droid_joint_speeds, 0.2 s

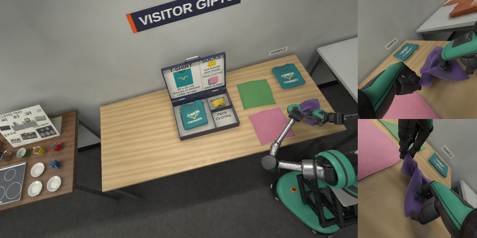R joints 74 29 -74 124 32 -96 73, 451 10 826, 0 0 -100, 99 15 0, 36, tips 15 21 124, 21 72 126, 4 73 126, -13 73 122, -28 75 109. L joints 53 56 -36 124 65 -68 24, 505 129 885, 1 -18 -98, -86 50 -10, 0, tips 12 -43 125, 22 -55 127, 5 -54 127, -13 -47 122, -28 -49 109. Torso joints 165. Base. Camera -54 878 2270, 48 4 -87, -21 -96 -16

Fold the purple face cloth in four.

[-0.02, -0.04, -0.03, -0.02, -0.04, 0.00, 0.02, 0.63, 0.000, 0.000, 0.000, 0.000, 0.000, 0.000, 0.000, 0.000, 0.000, 0.000, 0.000, 0.000, 0.000, 0.000, 0.000, 0.00, 0.00, 0.00, 0.00, 0.00, 0.00, 0.00, 1.00, 0.000, 0.000, 0.000, 0.000, 0.000, 0.000, 0.000, 0.000, 0.000, 0.000, 0.000, 0.000, 0.000, 0.000, 0.000, 0.000, 0.000, 0.000, 0.00]
